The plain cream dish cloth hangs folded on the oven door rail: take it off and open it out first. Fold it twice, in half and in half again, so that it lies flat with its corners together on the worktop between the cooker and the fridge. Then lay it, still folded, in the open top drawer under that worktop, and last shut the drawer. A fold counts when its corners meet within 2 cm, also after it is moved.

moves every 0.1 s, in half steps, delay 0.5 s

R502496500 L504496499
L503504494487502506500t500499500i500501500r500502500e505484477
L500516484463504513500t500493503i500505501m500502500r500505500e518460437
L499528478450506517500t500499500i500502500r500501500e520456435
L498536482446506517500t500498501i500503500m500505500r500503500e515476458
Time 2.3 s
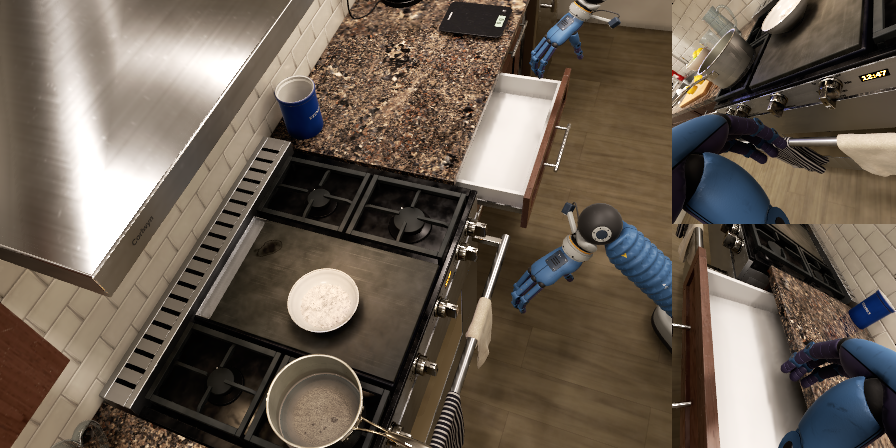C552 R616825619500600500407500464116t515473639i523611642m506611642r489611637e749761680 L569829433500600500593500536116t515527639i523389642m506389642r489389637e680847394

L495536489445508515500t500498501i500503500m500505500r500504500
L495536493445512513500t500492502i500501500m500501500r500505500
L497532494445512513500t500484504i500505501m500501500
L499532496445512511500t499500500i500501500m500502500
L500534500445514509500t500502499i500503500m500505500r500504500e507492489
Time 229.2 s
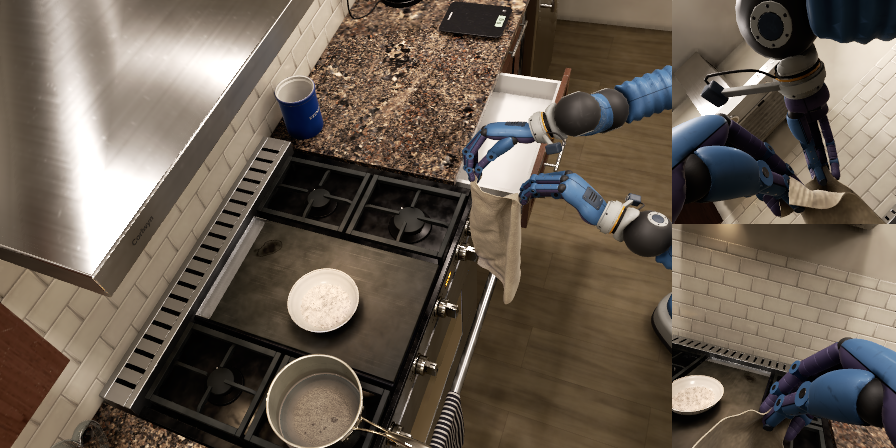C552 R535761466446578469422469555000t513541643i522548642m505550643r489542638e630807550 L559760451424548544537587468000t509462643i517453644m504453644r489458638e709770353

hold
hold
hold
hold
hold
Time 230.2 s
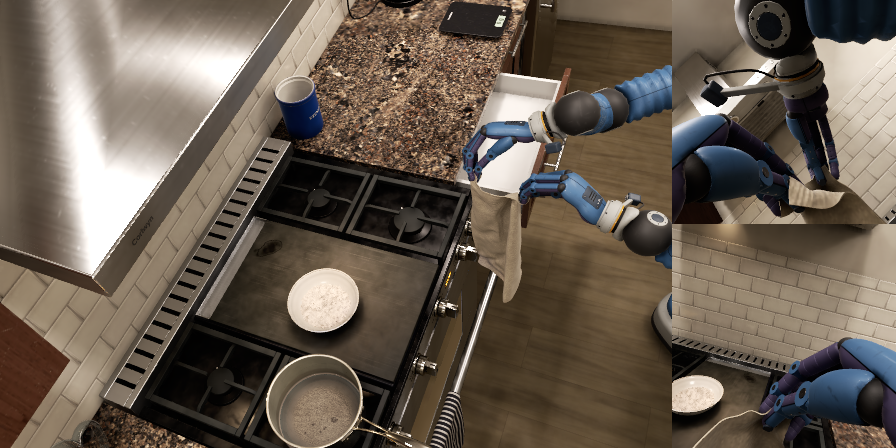C552 R534760466446578469422469555000t513541643i522548642m505550643r489542638e630807551 L559760451424548544537587468000t509462643i517453644m504453644r489458638e709770354

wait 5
R500496504494492492500 L500494504497500488500
R498496504487484483500 L496492504493500476500
R498494508485480479500 L496486504491500472500
R498496508485478479500 L494490504490500468500
R498496506487480483500 L492490502490500466500
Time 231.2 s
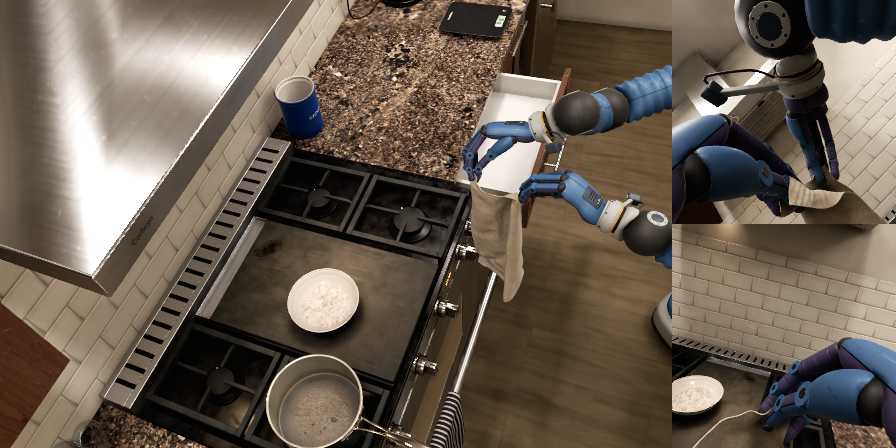C552 R534760466446578469422469555000t513541643i522548642m505550643r489542638e630807551 L559760451424548544537587468000t509462643i517453644m504453644r489458638e709770354

R498496504491486488500t505527494i497484492 L492490500488498467500
R500496502496490494500 L490492501486498467500
R502496500498494498500m501487493 L490490503486498469500
R502496502500496500500t505527494 L490490503484498469500e480410613
R502496500500494500500i495484493 L490490503484498469500e474434613
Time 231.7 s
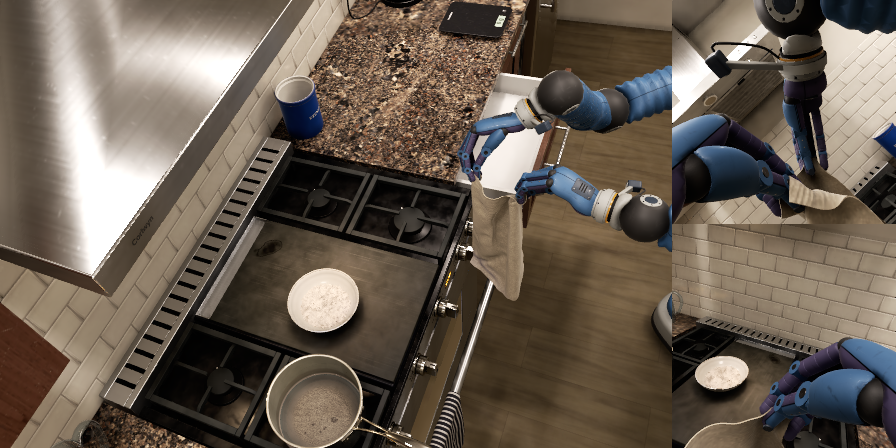C552 R534760467466581453411488544000t512541643i522548643m505550644r489542638e630807550 L558760452437566541555575463000t509462643i517453644m504453644r489458638e710740359

Rt504527494m499486493 L492490502489498475500e473462592
L498494502493498486500e480490549
hold
L506498496
hold
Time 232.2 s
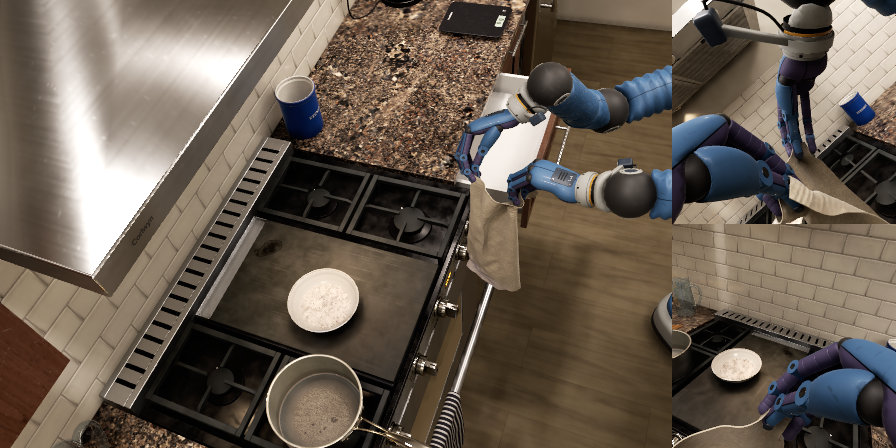C552 R534760467473581448407493537000t513542643i524547642m507551644r489542638e630807550 L556760452460586531574550456000t509462643i517453644m504453645r489458638e709706384

hold
L502498502
L504498502
hold
hold
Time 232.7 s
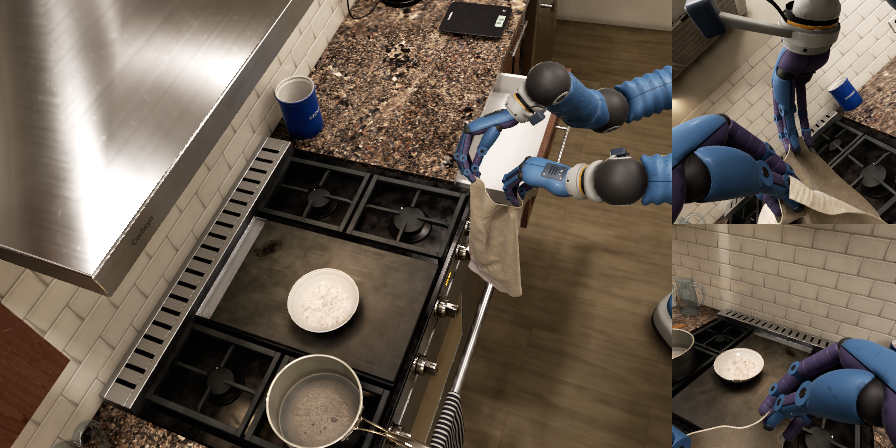C552 R534760467474581448407493536000t512542643i523547643m506551644r489542638e630807550 L555759451468591527579542455000t509462643i517453644m504453645r489458638e707699395

hold
hold
hold
hold
hold
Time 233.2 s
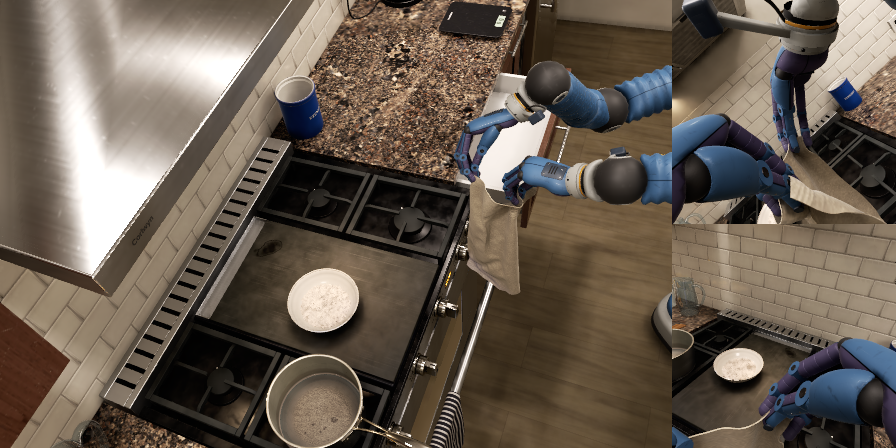C552 R534761467474581448407493536000t512542643i523547643m506551644r489542638e630807550 L555760452468591527579542455000t509462643i517453644m504453645r489458638e707699395

hold
hold
hold
hold
hold
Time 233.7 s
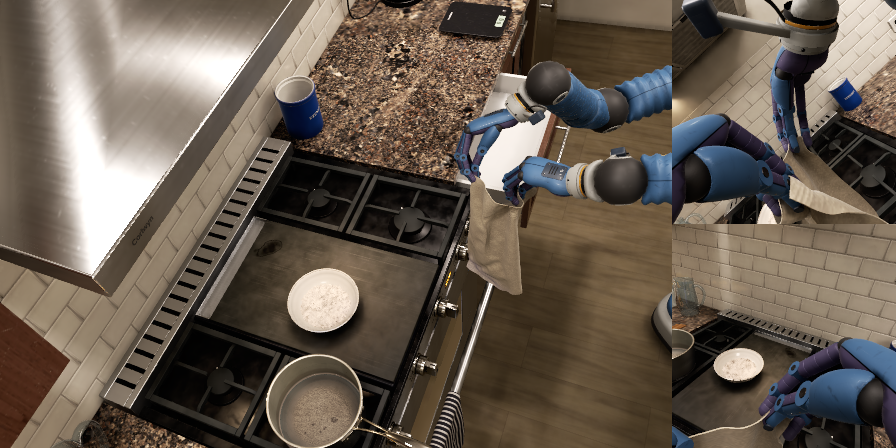C552 R534760467474581448407493536000t512542643i523547643m506551644r489542638e630807550 L555760452468591527579542455000t509462643i517453644m504453645r489458638e707699395

hold
hold
hold
hold
hold
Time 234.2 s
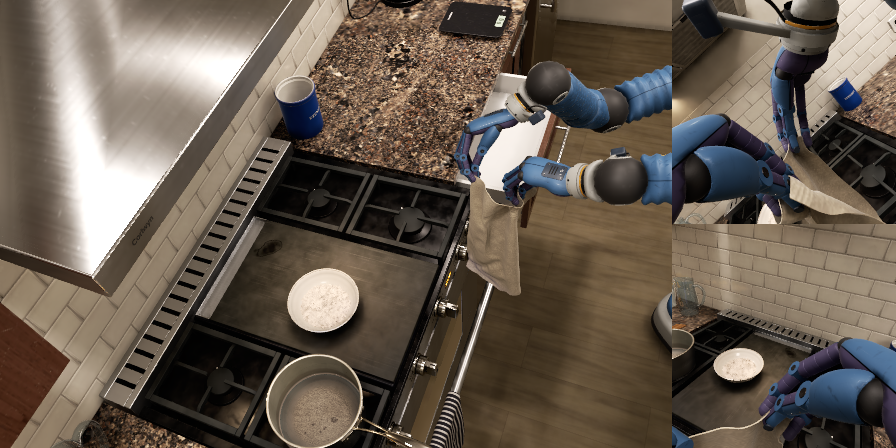C552 R534760467474581448407493536000t512542643i523547643m506551644r489542638e630807550 L555760452468591527579542455000t509462643i517453644m504453645r489458638e707699395

hold
hold
hold
hold
hold
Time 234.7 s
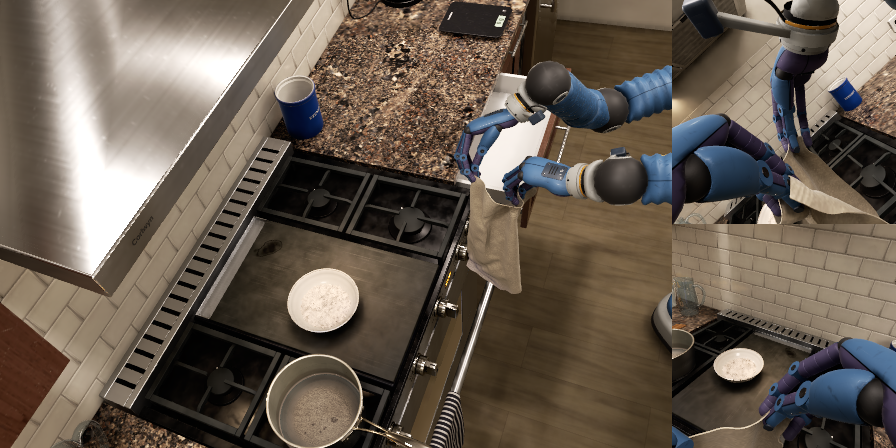C552 R534760467474581448407493536000t512542643i523547643m506551644r489542638e630807550 L555760452468591527579542455000t509462643i517453644m504453645r489458638e707699395

hold
hold
hold
hold
hold
hold
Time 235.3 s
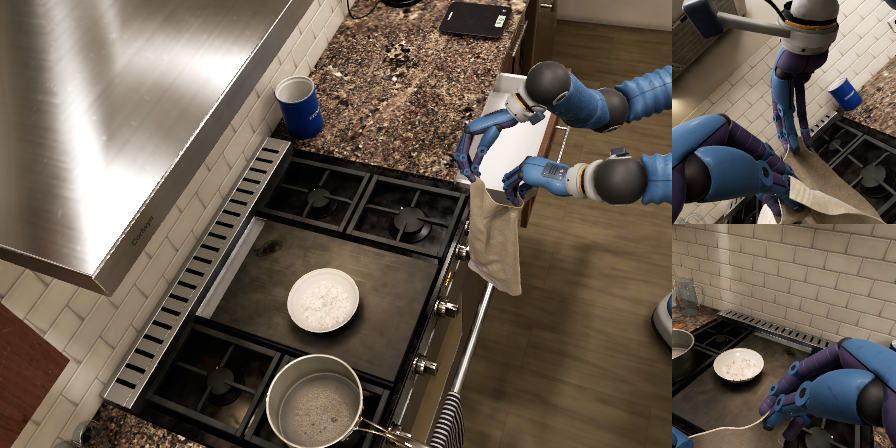C552 R534760467474581448407493536000t512542643i523547643m506551644r489542638e630807550 L555760452468591527579542455000t509462643i517453644m504453645r489458638e707699395

hold
R506496500496508496500 L499496512502504500500
R508496500492516494500 L493496526506508500500e470546492
R508498498490518495500 L489498529506510502500
R508498494490518495500 L485496519506510502500
R512498495490520495500e501502486 L481496515506512502500
R512494497490522495500 L476496507506514502500
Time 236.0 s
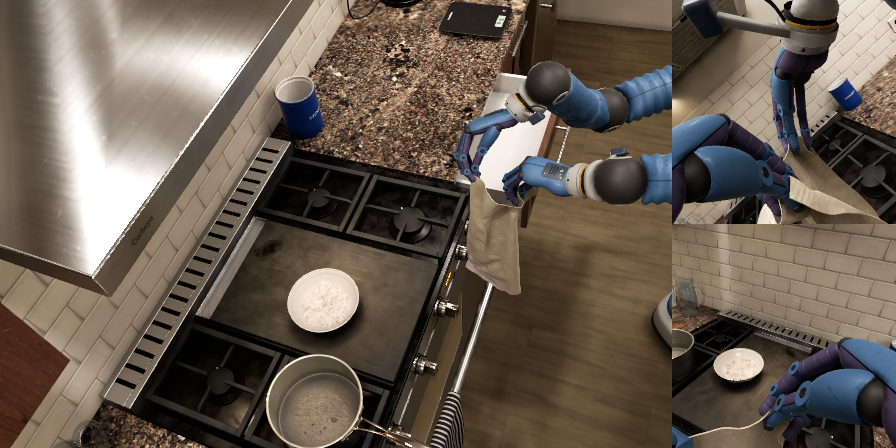C552 R534760467474581448407493536000t512542643i523547643m506551644r489542638e630807550 L555760452468591527579542455000t509462643i517453644m504453645r489458638e707699395

R512496497490522495500 L474496501506514502500
R514496493492520496500 L474496497506514502500
R510496495496512498500 L484498495
L498498498502502500500
hold
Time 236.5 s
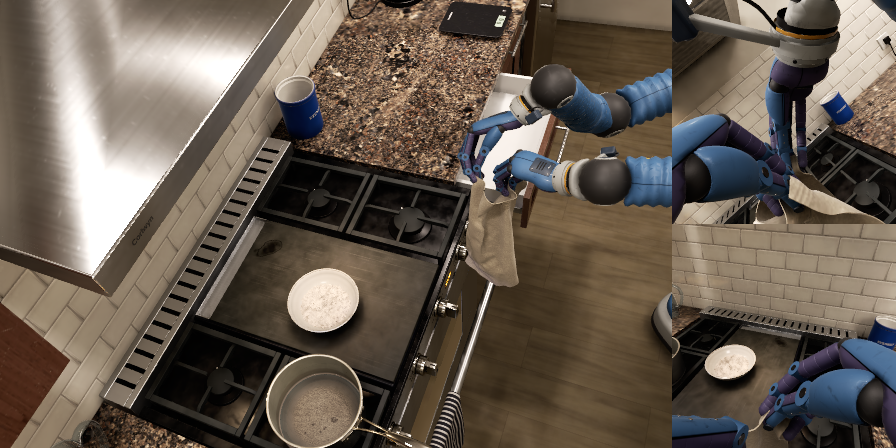C552 R535761466469578445414502551000t512542643i523547643m506551644r489542638e631808547 L551760458470589535574544450000t509462643i517453644m504453645r489458638e700709394

hold
hold
hold
R502498496 L502498496
hold
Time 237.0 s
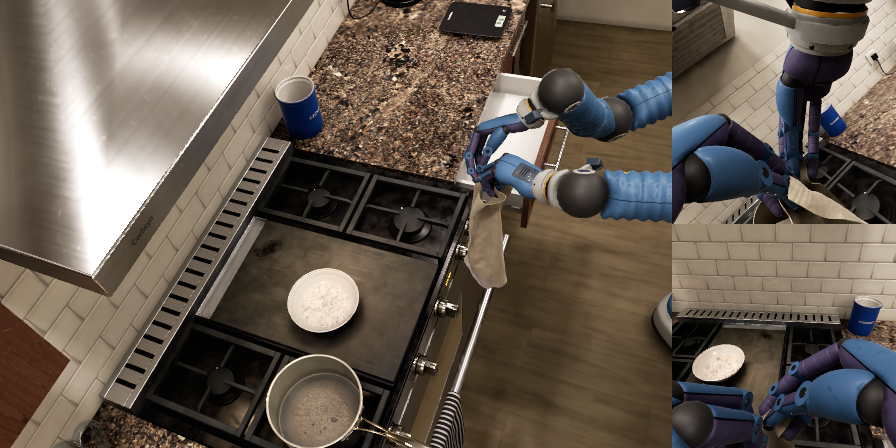C552 R536761466464575445422508562000t513542643i523547643m506551644r489542638e631809544 L545760459473588540569547445000t509462643i517453644m504452645r489458638e694719396

hold
hold
hold
hold
hold
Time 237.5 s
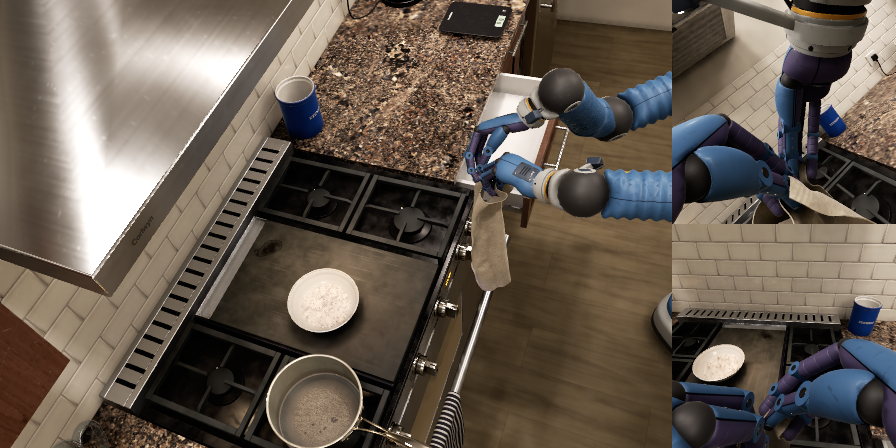C552 R537761466464575445422508562000t513542643i523547643m506551644r489542638e631809544 L545760459473587540569547445000t509462643i517453644m504452645r489458638e694719396

hold
R504496498
hold
hold
hold
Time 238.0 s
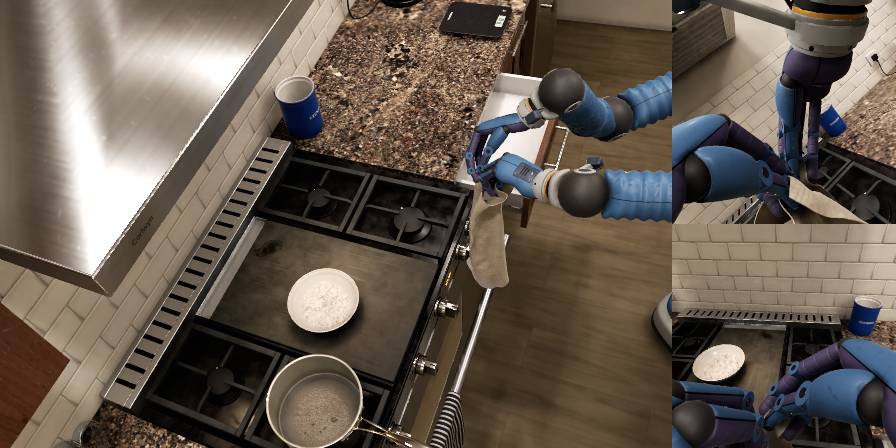C552 R537761466464575445422508562000t513542643i523547643m506551644r489542638e631809544 L545760459473587540569547445000t509462643i517453644m504452645r489458638e694719396

hold
hold
hold
hold
hold
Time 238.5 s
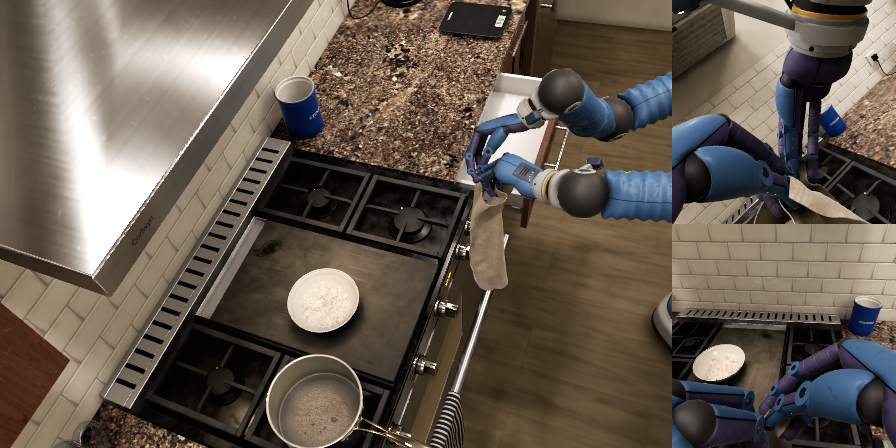C552 R537761465464575445422508562000t513542643i523547643m506551644r489542638e631809544 L545760459473587540569547445000t509462643i517453644m504452645r489458638e694719396

hold
hold
hold
hold
hold
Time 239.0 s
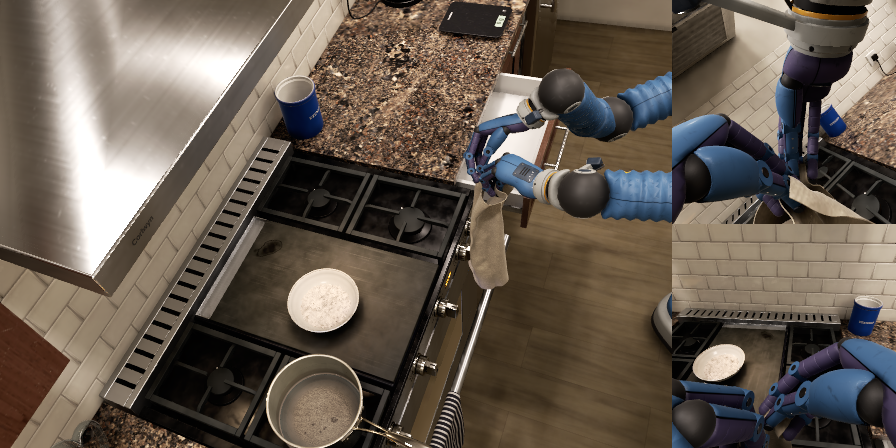C552 R537761465464575445422508562000t513542643i523547643m506551644r489542638e631809544 L545760459473587540569547445000t509462643i517453644m504452645r489458638e694719396

hold
hold
hold
hold
hold
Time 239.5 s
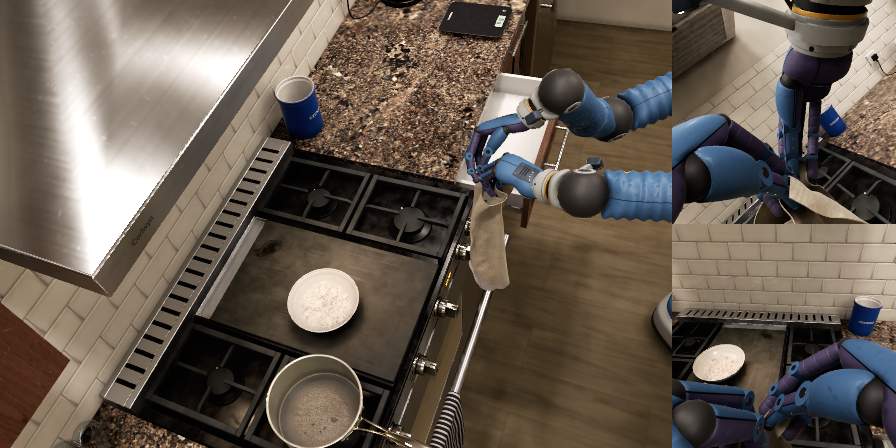C552 R537761465464575445422508562000t513542643i523547643m506551644r489542638e631809544 L545760459473587540569547445000t509462643i517453644m504452645r489458638e694719396

hold
hold
hold
hold
hold
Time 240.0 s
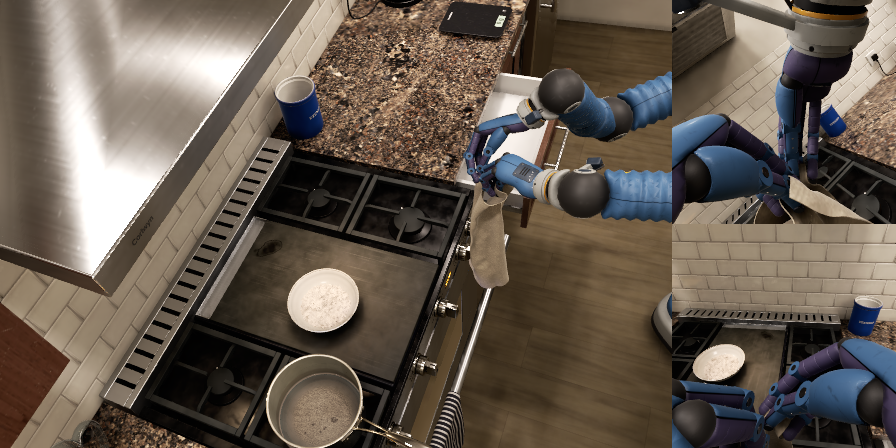C552 R537761465464575445422508562000t513542643i523547643m506551644r489542638e631809544 L545760459473587540569547445000t509462643i517453644m504452645r489458638e694719396

hold
hold
hold
hold
hold
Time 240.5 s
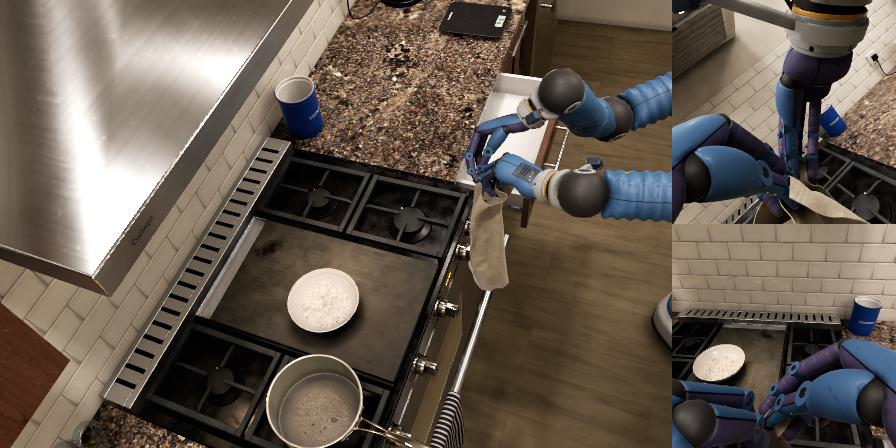C552 R537761465464575445422508562000t513542643i523547643m506551644r489542638e631809544 L545760459473587540569547445000t509462643i517453644m504452645r489458638e694719396

hold
hold
R494496494 L492502492500502502500
R484498491502502502500 L479508485500504504500
R478504491504504502500 L473514483498506504500
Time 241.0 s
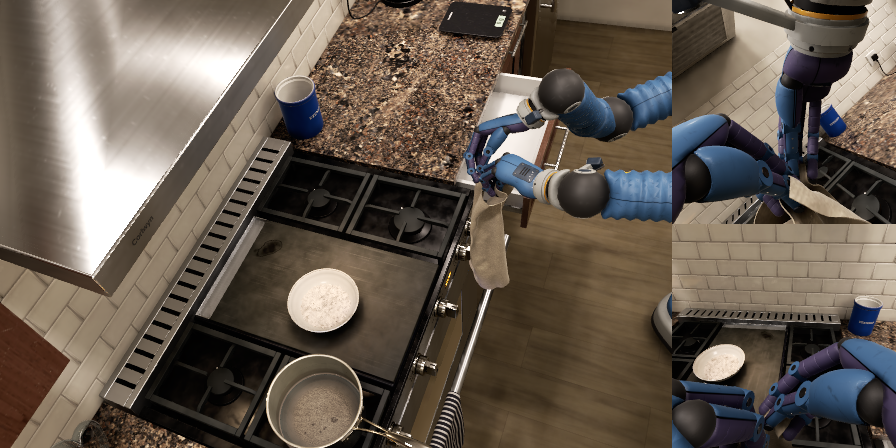C552 R537761465464575445422508562000t513542643i523547643m506551644r489542638e631809544 L545760459473587540569547445000t509462643i517453644m504452645r489458638e694719396

R476508493504504502500 L473516487498504504500
R476512499 L474518499
R478516505 L474522505
R476522509 L476526507
R477528511 L476530509
R478532509 L480530507
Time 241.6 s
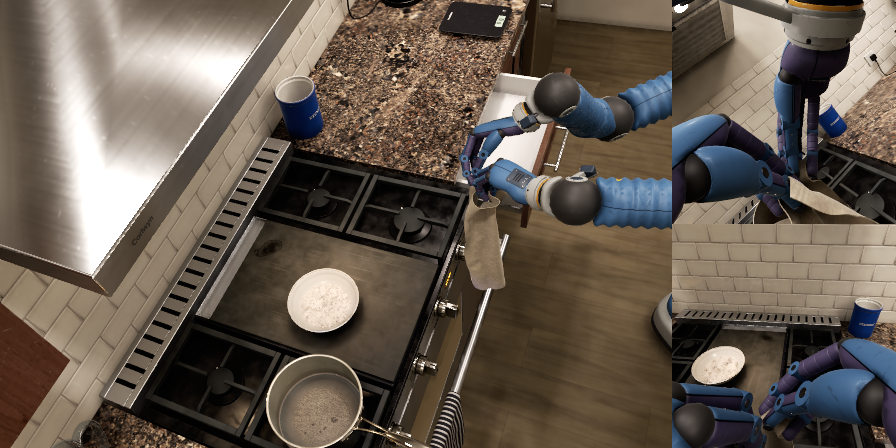C552 R533762464463576446422507563000t513542643i523547643m506551644r489542638e631807542 L541762457473587541567548443000t509462643i517453644m504452645r489458638e690724398

R484532505 L486532507
R488532503e502514508 L490532503500500502500m501513492
R492532502 L494534504
R494534504 L494534504e477560525
R494532504 L496532502e479560523
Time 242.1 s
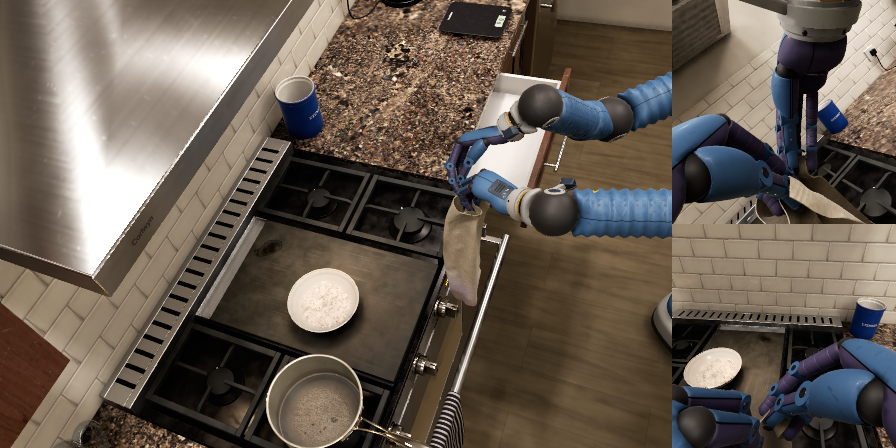C552 R526768466462576447423506563000t513542643i523547643m506551644r489542638e631808543 L533770458472587541566548442000t509462643i517453644m504452645r489458638e683734406

R498518502 L500522500e481544523
R502504500502500500500 Le487530521
R504488498
hold
hold
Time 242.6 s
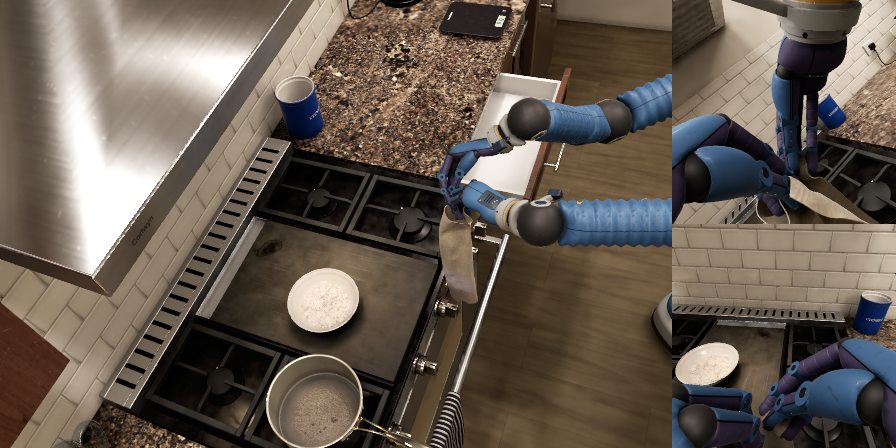C552 R522777467462576447423506563000t513542643i523547643m506551644r489542638e633813546 L529779459472587541566548442000t509462643i516453644m504451645r489458638e679744409

hold
R502494500 L506496500
L506494500
hold
hold
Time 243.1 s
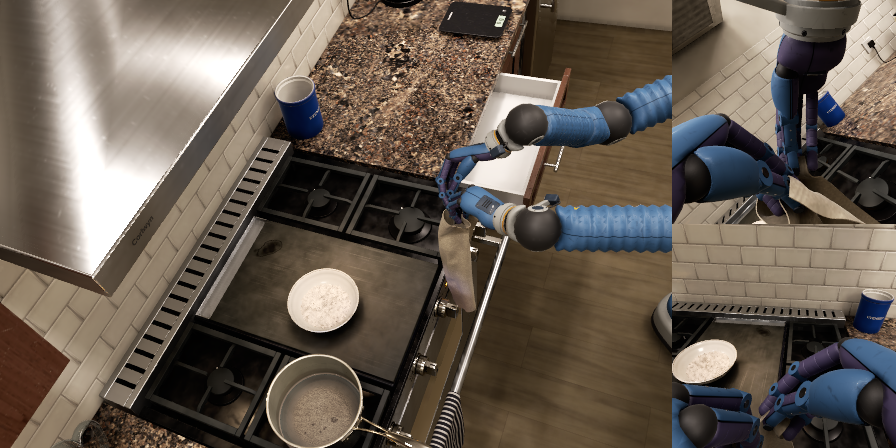C552 R521781468462577448423505563000t513542643i523547643m506551644r489542638e633815546 L528783460472587541566548442000t509462643i516453644m504451645r489458638e678747409

hold
hold
hold
hold
hold
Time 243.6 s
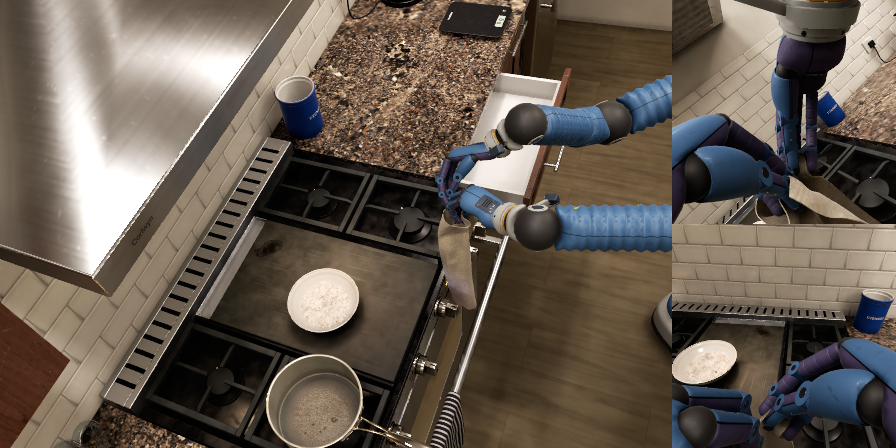C552 R520781468462577448423505563000t513542643i523547643m506551644r489542638e633815546 L528783460472587541566548442000t509462643i516453644m504451645r489458638e678747409

hold
hold
hold
hold
hold
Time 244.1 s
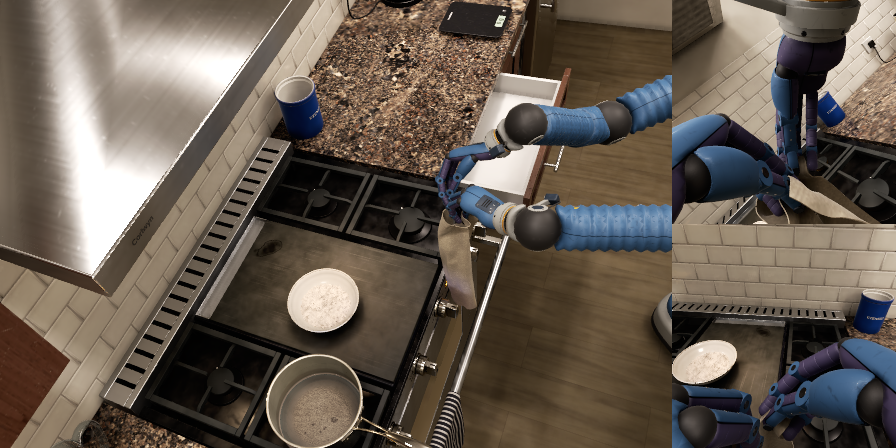C552 R521781468462577448423505563000t513542643i523547643m506551644r489542638e633815546 L528783460472587541566548442000t509462643i516453644m504451645r489458638e678747410

hold
hold
hold
hold
hold
hold
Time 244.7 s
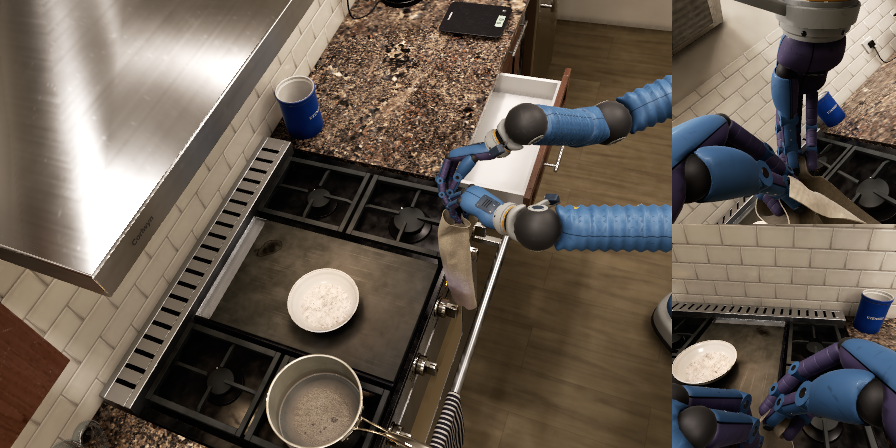C552 R521781468462577448423505563000t513542643i523547643m506551644r489542638e633815546 L528783460472587541566548442000t509462643i516453644m504451645r489458638e678747409

R504522498 L508520500
R504550498 L508546502
R504564498 L506560502
R504560500 L508558502
R512560497e517538511 L516558499
R522558491e519540511 L526558495
R531558488e522546509 L533558488
R535562486e524550505 L535562488
R535562484e524548505 L535560486
